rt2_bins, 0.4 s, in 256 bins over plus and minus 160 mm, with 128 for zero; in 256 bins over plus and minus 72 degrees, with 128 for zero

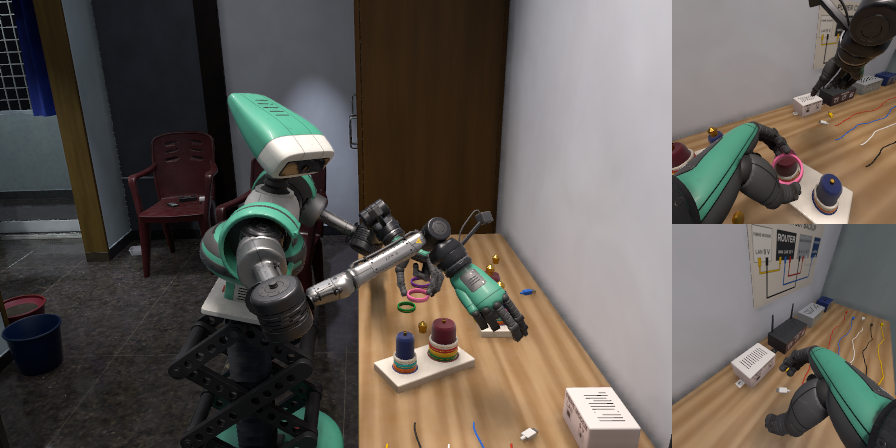R 587 -423 204, 47 16 -87, 32 -95 0, 65, tips 14 7 124, 24 86 126, 7 87 125, -10 40 66, -21 39 59. L 436 -220 176, -3 -57 -82, -98 17 -8, 45, tips 16 -16 125, 23 -74 125, 6 -79 125, -10 -42 58, -21 -41 52. Base. Camera 313 -1359 742, -5 94 -33, 100 4 -4

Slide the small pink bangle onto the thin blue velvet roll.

0 128 128 128 128 128 128 83 128 128 128 128 128 128 128 128 128 128 128 128 128 128 128 105 78 108 128 128 119 179 129 124 127 128 130 128 128 130 127 128 127 126 128 127 127 128 128 128
